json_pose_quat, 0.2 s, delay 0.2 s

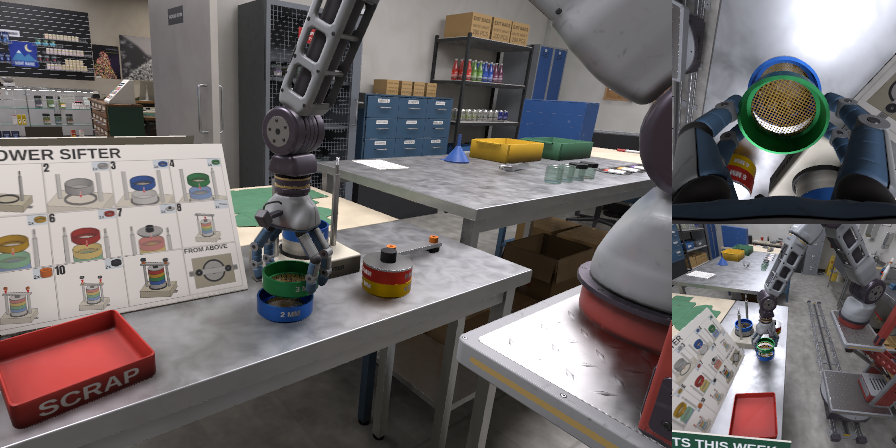R 731 183 64, 0 0 -100, 88 47 0, 87, tips 18 -52 148, 18 51 147, -18 51 147, -18 -52 146. Base. Camera 115 541 382, 77 -57 -29, -58 -81 6
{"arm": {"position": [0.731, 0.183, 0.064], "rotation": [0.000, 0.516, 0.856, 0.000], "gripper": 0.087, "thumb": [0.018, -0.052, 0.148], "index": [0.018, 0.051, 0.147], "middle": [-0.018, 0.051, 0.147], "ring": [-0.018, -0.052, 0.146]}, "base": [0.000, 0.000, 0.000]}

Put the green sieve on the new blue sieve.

{"arm": {"position": [0.728, 0.188, 0.064], "gripper": 0.072, "thumb": [0.018, -0.041, 0.148], "index": [0.018, 0.030, 0.146], "middle": [-0.018, 0.028, 0.146], "ring": [-0.018, -0.026, 0.145]}}
